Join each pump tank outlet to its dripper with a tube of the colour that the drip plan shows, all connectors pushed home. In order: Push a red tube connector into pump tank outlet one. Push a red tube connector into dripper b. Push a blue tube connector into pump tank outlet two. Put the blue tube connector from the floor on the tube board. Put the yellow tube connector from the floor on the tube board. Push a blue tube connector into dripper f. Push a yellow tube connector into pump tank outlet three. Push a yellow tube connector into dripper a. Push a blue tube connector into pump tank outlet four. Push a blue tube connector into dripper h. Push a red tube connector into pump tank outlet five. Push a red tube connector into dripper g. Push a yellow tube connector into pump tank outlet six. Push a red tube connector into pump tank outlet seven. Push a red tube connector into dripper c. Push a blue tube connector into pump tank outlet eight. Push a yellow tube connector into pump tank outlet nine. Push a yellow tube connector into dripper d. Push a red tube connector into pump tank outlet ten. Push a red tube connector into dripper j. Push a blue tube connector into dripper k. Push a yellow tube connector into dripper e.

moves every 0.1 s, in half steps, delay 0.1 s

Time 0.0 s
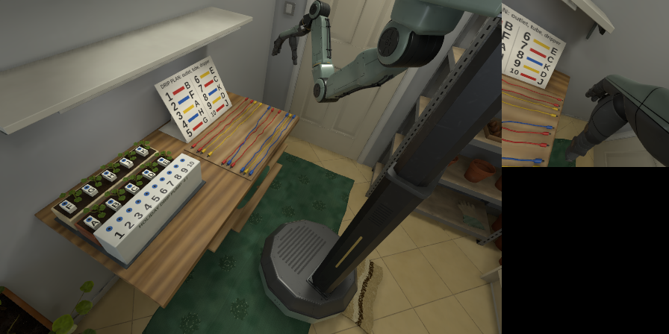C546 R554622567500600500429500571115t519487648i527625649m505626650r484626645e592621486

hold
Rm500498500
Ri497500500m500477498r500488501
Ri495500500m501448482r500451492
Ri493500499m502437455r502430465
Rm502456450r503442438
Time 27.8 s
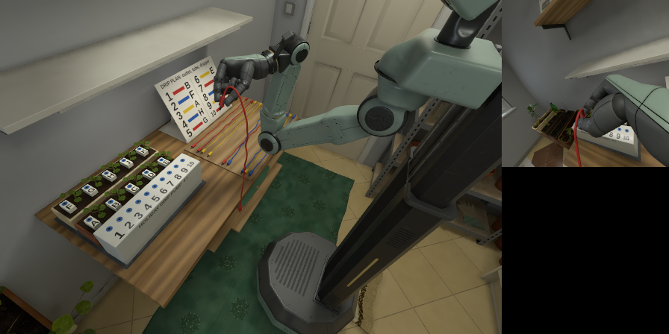C546 R489586388473547416404494528001t520541648i522568650m508554576r486552567e532650429

R504500395488476490500
R506500392488478492500
R506502392490482492500
R506506394492484491500t501514496i502485495
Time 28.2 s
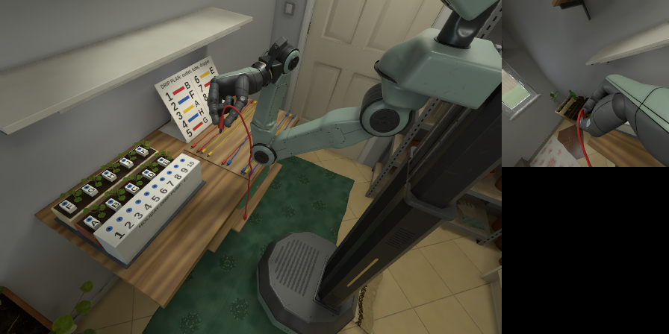C546 R490586364491541409401503511001t520541649i522568650m508554576r486552567e525652412

R506522403496486491500
R504544415498490490500
R503560446502496489500
R501572475504500491500
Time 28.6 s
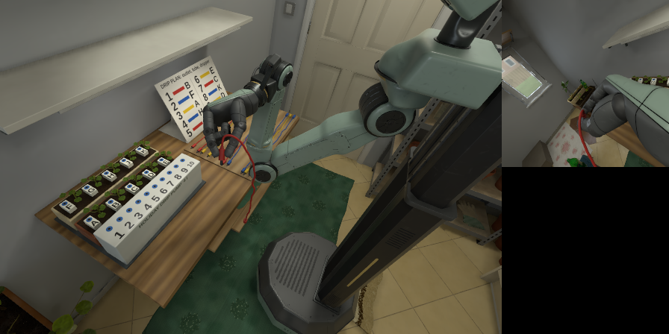C546 R492593343503538408401511501001t518541649i522568650m508554576r486552567e529658396

R501588496508502490500
R500598502512504487500i502486495
R498596498517506492500i503485495
R493590495522506499500t503515496
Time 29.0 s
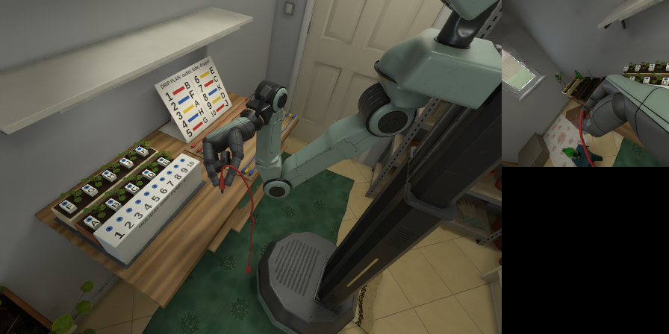C546 R492613342505544411402519504001t518541649i522568650m508554576r486552567e544670392

R484582493522514499500
R476572493522526495500
R476554493517532492500
R476536491513534493500
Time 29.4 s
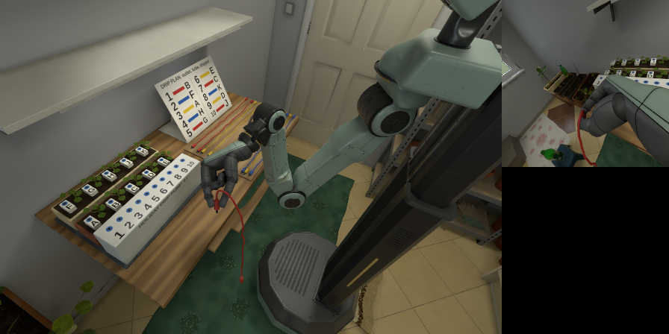C546 R487631341495558419404520520001t518541649i523568651m508554576r486552567e554675385

R480522492519528502500
R484510491527520511500
R484506491527520511500
R479508490524524507500
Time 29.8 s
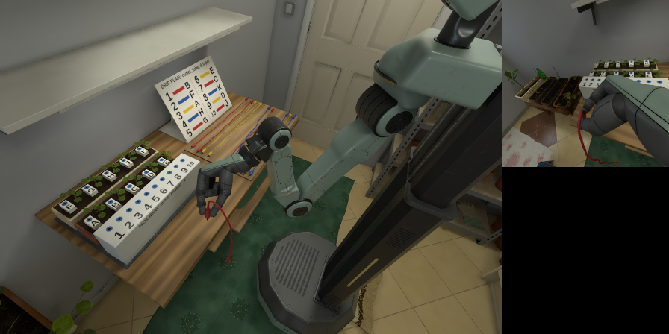C546 R482636340479569431409512541001t518541649i523568651m508554576r486552567e556675377

R477510489517528503500
R473510489512532498500
R463512488516534497500t502513496i501486495
R452510484522530495500t502515496i501485495
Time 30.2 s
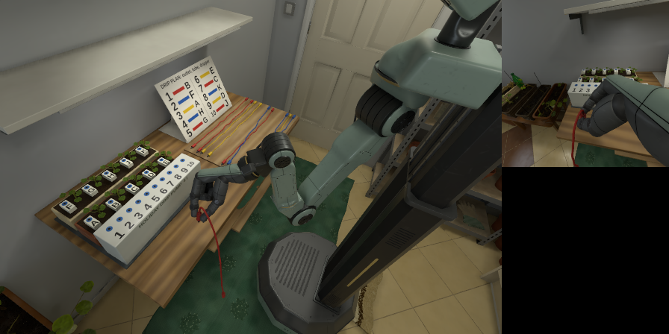C546 R476639338465577447421506561001t518541649i523568651m508554576r486552567e555673367

R438512478523524493500i502484494
R422514478518520490500t503515495
R408518479510512492500
R399522478
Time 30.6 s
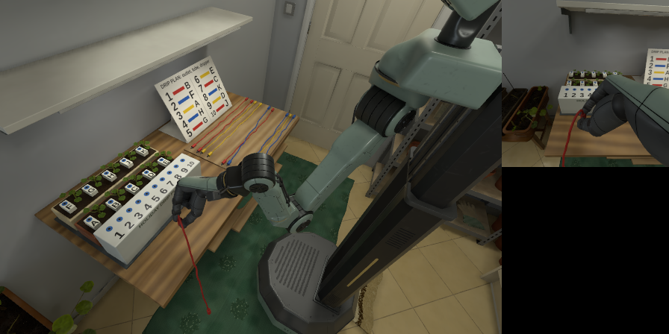C546 R461643334463586466432500574001t518541649i522567651m508554576r486552567e546665359

R396524481
R401526488
R413532502
R428536515
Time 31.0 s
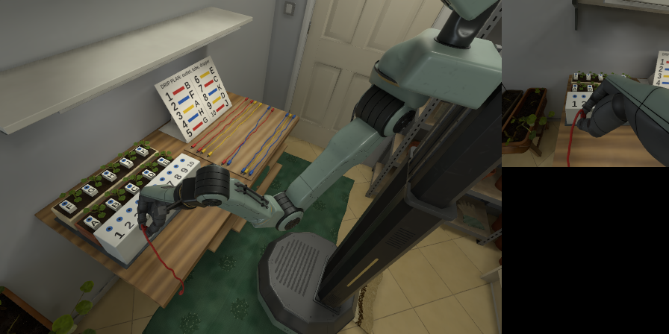C546 R439649331464587467433500574001t518541649i522567650m508554576r486552567e537660359

R458522513
R487506507
Rt502514496i502487495
Rt502509498i501491497m500500499
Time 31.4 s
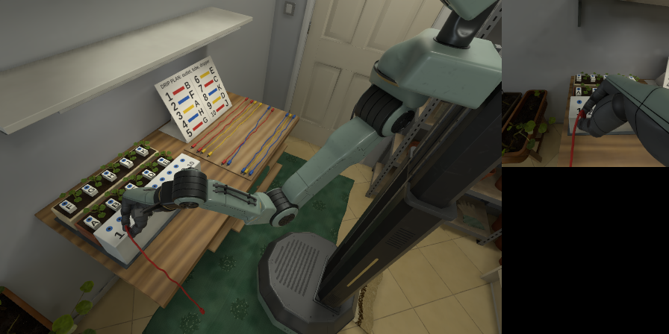C546 R431653333463587467433500574001t518541649i522567650m508554576r486552567e536660360

Rt502508498i501492498m500500501
Rr500499501
hold
Rr500499501
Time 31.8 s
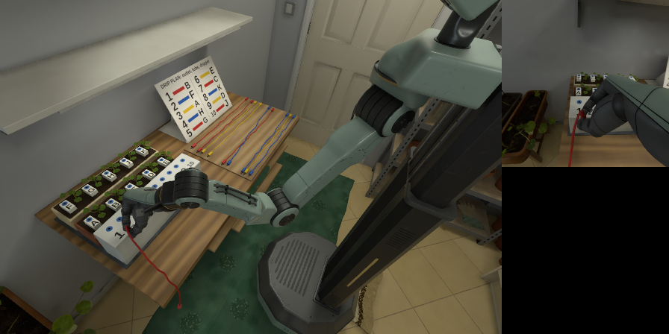C546 R431653333463587466433500574002t518540649i522568651m508554577r486551568e536660361

hold
hold
hold
hold
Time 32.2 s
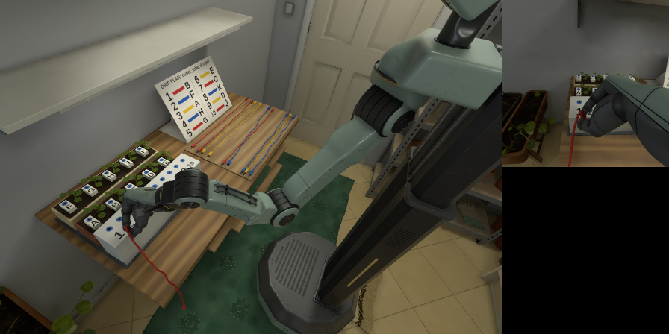C546 R431653333463587466433500574002t518540649i522568651m508554577r487551568e536660361

hold
hold
hold
hold
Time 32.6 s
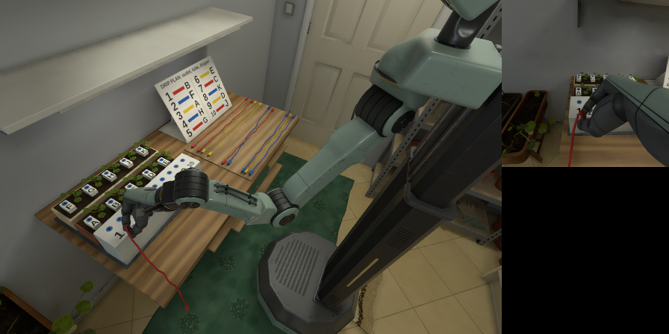C546 R431653333463587466433500574002t518540649i522568651m508554577r487551568e536660361

hold
hold
hold
hold
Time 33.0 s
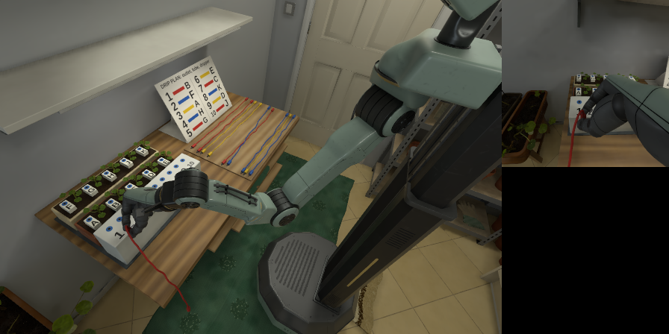C546 R431653333463587466433500574002t518540649i522568651m508554577r487551568e536660361

hold
hold
hold
hold
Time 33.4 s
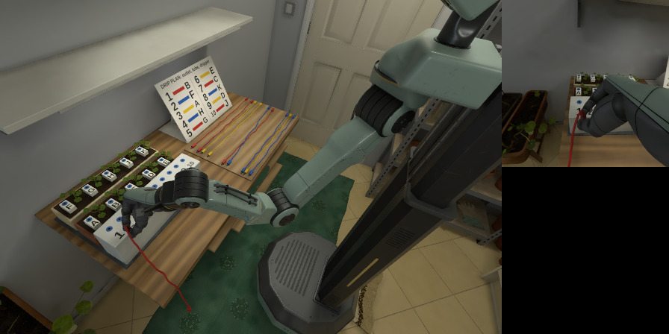C546 R431653333463587466433500574002t518540649i522568651m508554577r487551568e536660361

R472502512498500500500
R444504524494500499500
R433504531494500499500t501509498i502491497m500500501
R435504530494502499500t501511497i502489496m500499500
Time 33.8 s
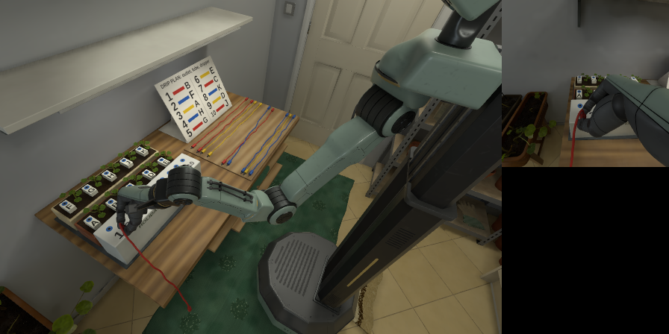C546 R424653336463586464433502574002t518540649i522568651m508554577r487551568e531656363

R439508529494502499500t502512497i502488496m500500499r500501500
R444512526494500501500t502514496i501488496r500501499
R463524518t503516495i502486495
R482536510t503517495i502485494
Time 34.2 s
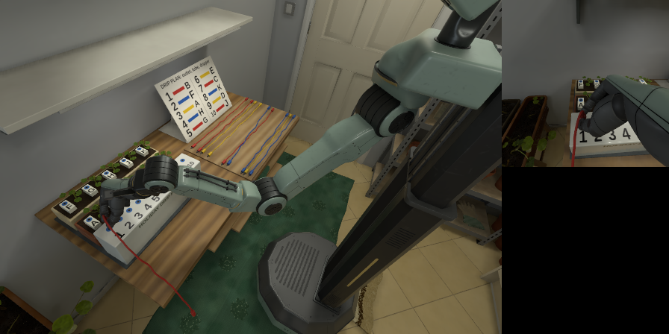C546 R411656342464585461433505574001t517540649i522567651m508554576r486552568e525652367

R493530504
R498516500t503511497i502489496m500500499
Rt502508498i501492498
R502500500498500500500m500500501r500500501
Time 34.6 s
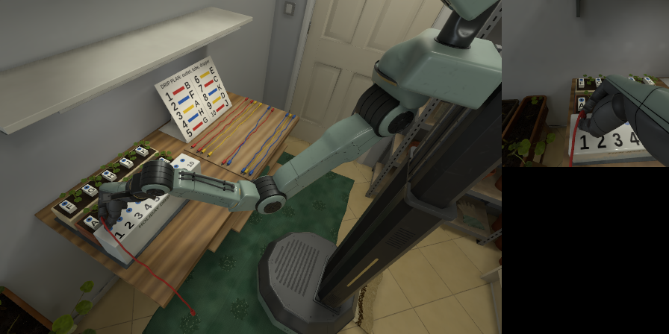C546 R409661343463584461433505574001t517541649i522567650m508554576r486552567e526653367

hold
R500500502r500499501
hold
hold
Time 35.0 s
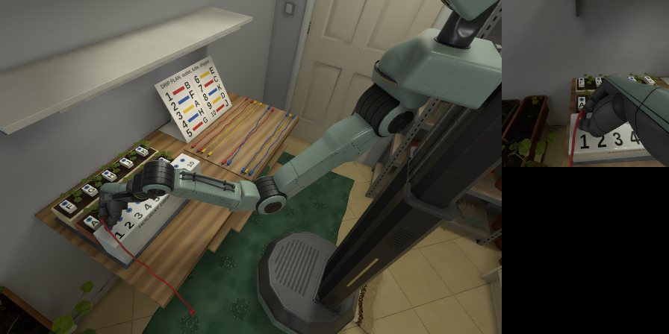C546 R409661343463584460433506574001t517540649i522568651m508554577r486551569e527653368

R500506498
R500512498
R500510500
hold
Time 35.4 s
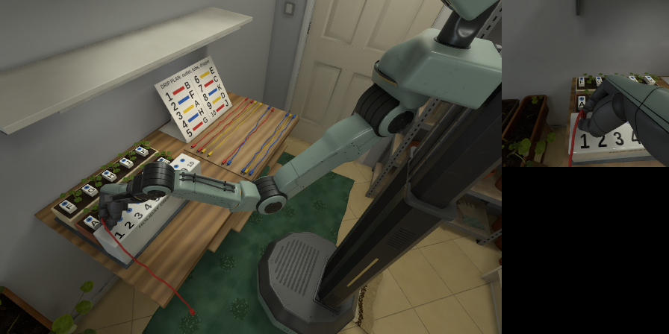C546 R409663342463584460433506574001t517540649i522568651m508554577r486551569e527654368

Rt503510498i502490497
Rt503511497i502489496
R500504500t502515496i502486495r500501499
R500506500t503519494i503482493m500500499
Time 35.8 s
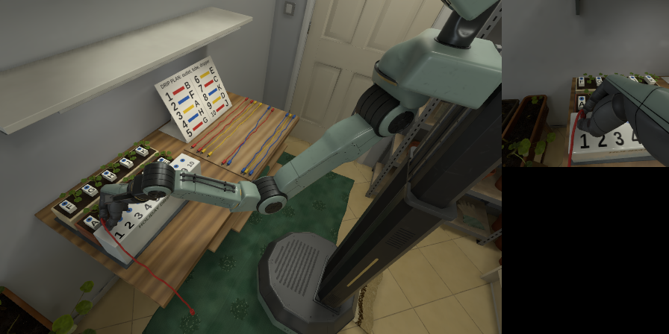C546 R409663342463584460433506574001t518540649i522567651m508554577r486551569e527654368

R500508500t503522493i503480492
R500510500502500498500
R500510500t503521493
hold
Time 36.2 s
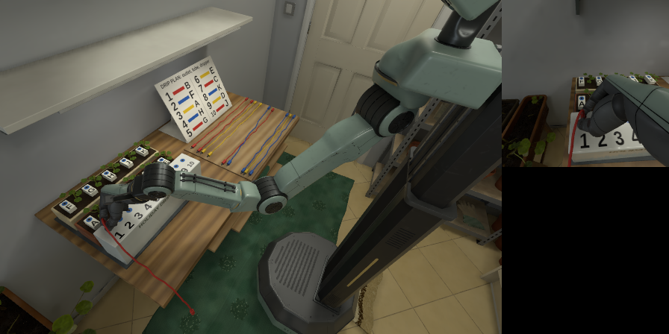C546 R409663342463584460433506574001t518541649i522567650m508554576r486552568e527654368

hold
R500510500t504528489i505473488
R500512500501500496500t504530488i505471486
hold
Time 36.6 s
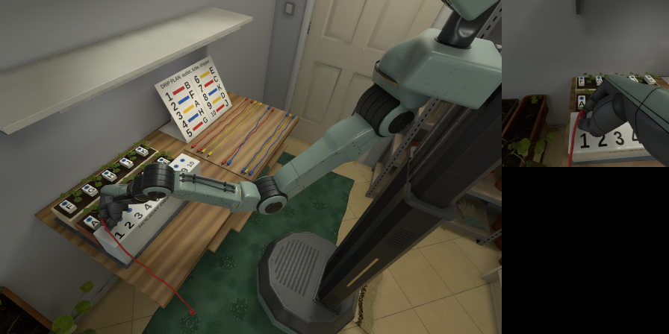C546 R409663342464585460433506574000t518542648i523567651m508554576r486552568e527653368

R498514500i504471486
R498520500
R500526500501500496500
R500524500
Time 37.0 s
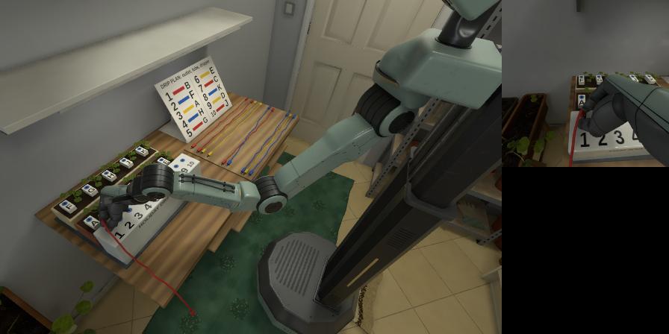C546 R409664342465585460433507574000t517542648i524566650m508554576r486552568e527653367

hold
R498514500502502500500
R498506500500502500500t506529489
R498504500500500500500
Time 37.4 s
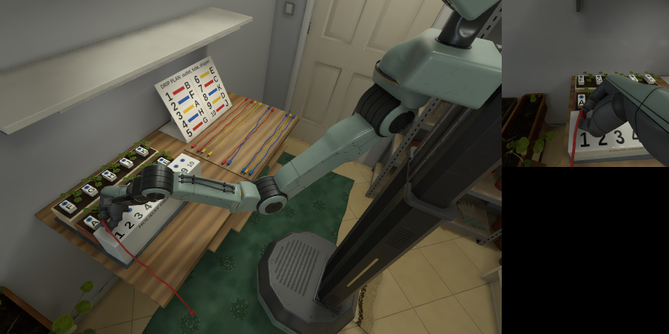C546 R409664342464585461433506574000t517542648i524566650m508554576r486552568e527653367

hold
hold
hold
R498506502
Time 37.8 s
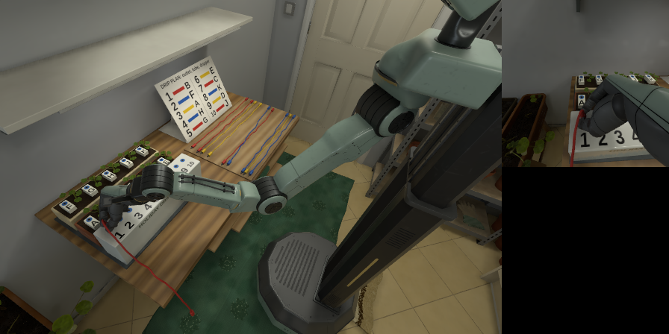C546 R409664342464585461433506574000t517542648i524566650m508554576r486552568e527654367

R500510502t508541480i506461478
R500514502498500500500t509544478i507458475
R500518502t509545477
R500526502500500498500i508458474
R502540502501500494500i508457474
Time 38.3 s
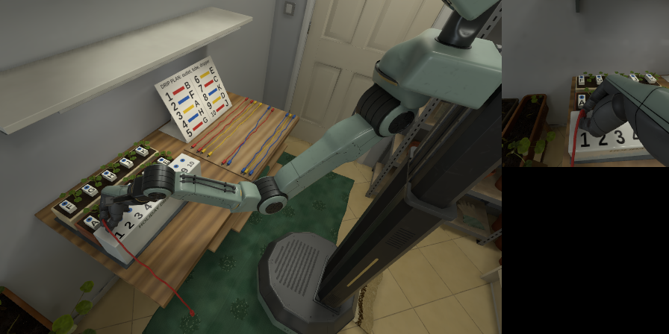C546 R409664342463584460433506574000t517542648i523566650m508554576r486552568e527654368

R502552502502500491500
R502552500t508544478
R502540500
R500524500502500498500
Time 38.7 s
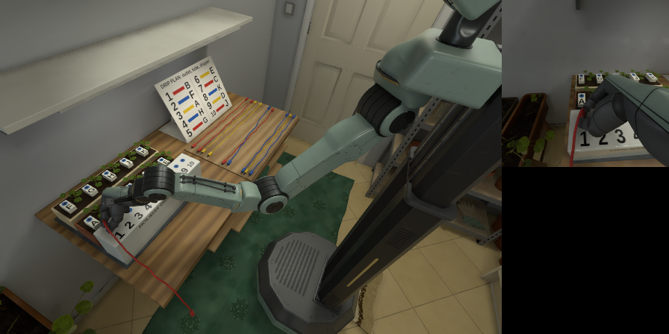C546 R409666342464584460433507574000t518543648i523567650m508554576r486552568e527654368

R498506502500500500500
R498504502
R500504502
R500504502
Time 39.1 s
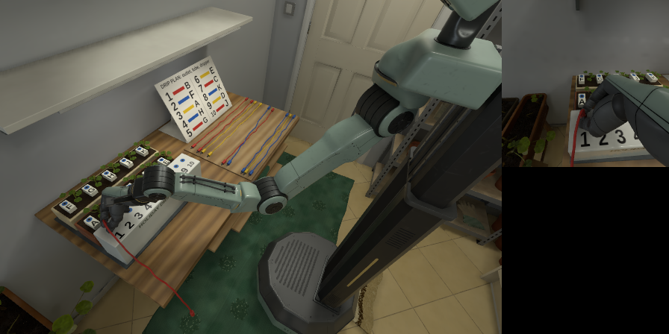C546 R409665342464584459433507574000t517542648i523567650m508554576r486552568e527655368

hold
Rt509541480i508459476
R500498502t508537483i507463480
R500494502500500502500t507534486i506466483
R500492502t507532487i506468484
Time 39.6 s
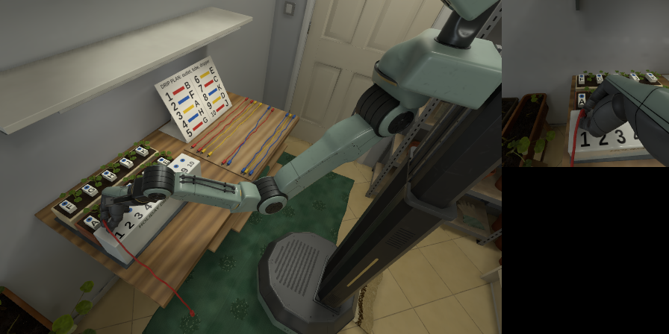C546 R409665342464584460433507574000t516542648i522567650m508554576r486552568e528655368

Rt507530488i505470486
Rt507529489i505471487
Rt507528489i505472487
R500494502t505521493i503479491
R500496502t502507498i501493497
R500498500t500499500i500501500
hold
Rt501500500i500501500
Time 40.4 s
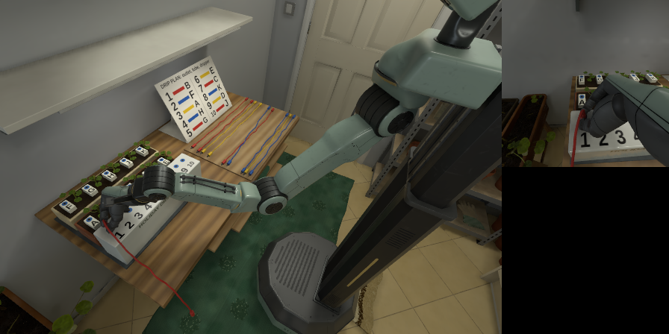C546 R409665342463584460433506574002t515540649i522568651m508554576r486552568e528654368

R502502502t501500500
Rt501498500i500503500
Rt502495499i499508499m500500502r500498504
Rt503494499i499509499m500501505r500497507
Rt502497500i498505500m500499505r500497508
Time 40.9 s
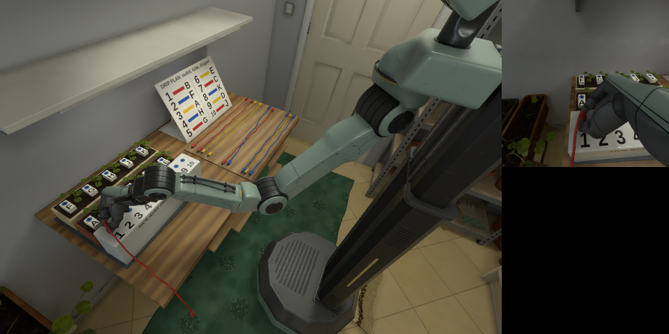C546 R409665342463584460433506574009t517536648i522574650m508554577r487550570e528655368

R502498502t501500501m500498508r500499507
R520480516t501502501m500499505
R539460531t501499500i500502500m500502504r500500503
R553440530500502498500m500500503
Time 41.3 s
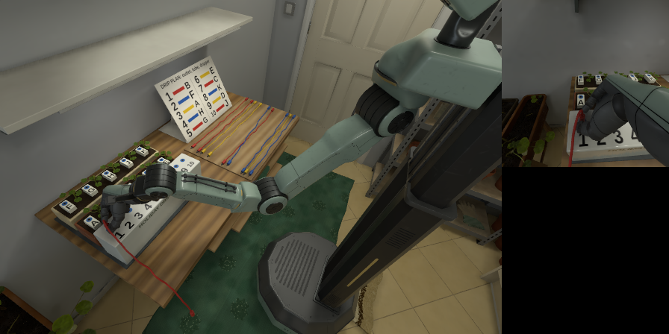C546 R412662345463584460433506574011t519535649i520578650m508553585r487549578e529657369

R563432517502506498500m499499504
R578452492503512495500t500499500
R589480467501516494500
R595494455501518494500
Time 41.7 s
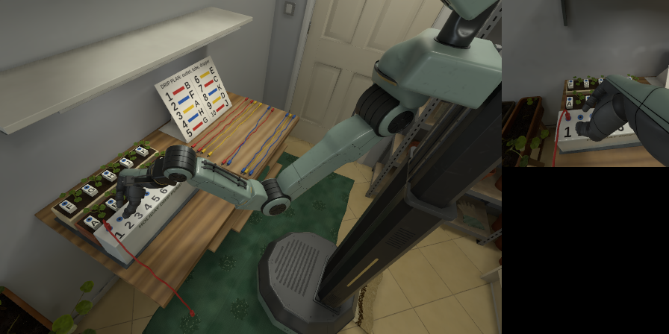C546 R427651346462585463438507578014t519533648i521580650m508552589r487548580e534659366

R596498453502520491500
R596500453501518494500
R596502453499512496500
R595502455495504503500
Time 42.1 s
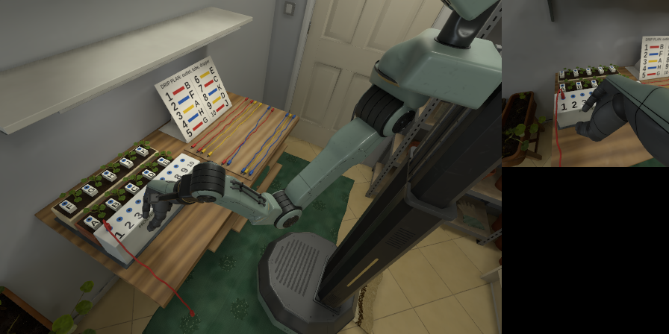C546 R449650336460586468450508586014t519533648i521580650m507552589r487548580e543664358

R591504458492500510500
R576504465501508512500
R563502468509516512500
R570504465502506510500
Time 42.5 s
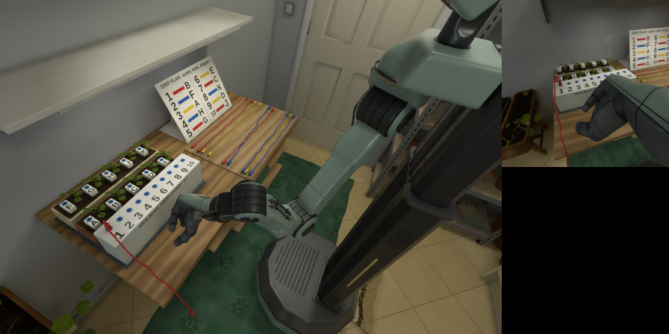C546 R466650328451582470454505589014t519533648i521580650m507552589r487548580e557670355

R585506459491490508500
R586512463488490509500
R579518467490500508500
R561522471500512510500
